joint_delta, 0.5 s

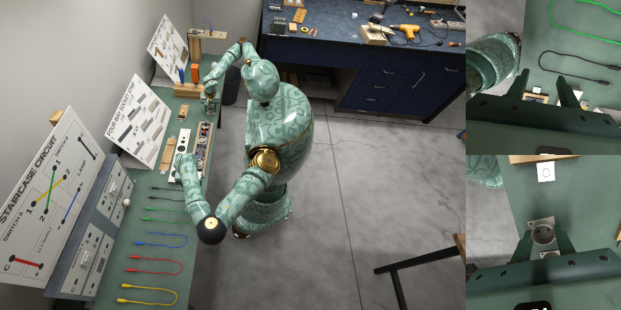R joints 117 72 -124 130 -125 85 -64, 386 -315 19, 0 -1 -100, 99 14 0, 41. L joints 118 63 -109 133 120 -97 8, 396 255 91, 0 0 -100, 100 1 0, 52. Torso joints 232. Base. Camera 219 722 1085, 0 -56 -83, -99 -8 6

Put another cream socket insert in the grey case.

R532456548529539556543460 L500500500499500500499500 B500500500
